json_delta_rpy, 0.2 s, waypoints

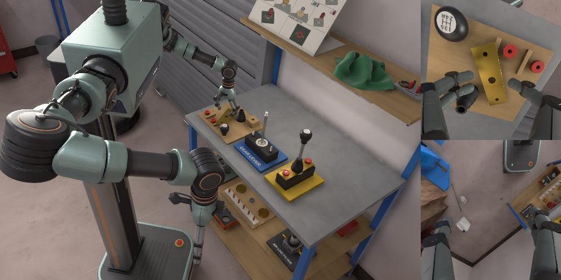R 394 -407 381, 0 0 -100, 0 100 0, 126, tips 0 -75 146, 12 74 147, -12 74 147. L 310 489 69, -3 -5 -100, -87 49 0, 54, tips 0 37 137, 12 -35 135, -12 -35 135. Base. Camera 495 -892 1152, -13 72 -68, 98 20 2

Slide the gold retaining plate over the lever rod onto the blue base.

{"right": {"position": {"x": 0.2, "y": -0.7, "z": -0.3}, "rotation": {"roll": 0.0, "pitch": -0.1, "yaw": 0.0}}, "left": {"position": {"x": -1.2, "y": -4.3, "z": -4.0}, "rotation": {"roll": 0.0, "pitch": 0.9, "yaw": 13.2}, "thumb": {"thumb_x": 0.0, "thumb_y": -0.4, "thumb_z": -1.8}, "index": {"index_x": 0.0, "index_y": -0.7, "index_z": -0.2}, "middle": {"middle_x": 0.0, "middle_y": -0.5, "middle_z": 0.1}}, "base": {"forward": 0.0, "left": -0.1, "turn_left": 0.0}}
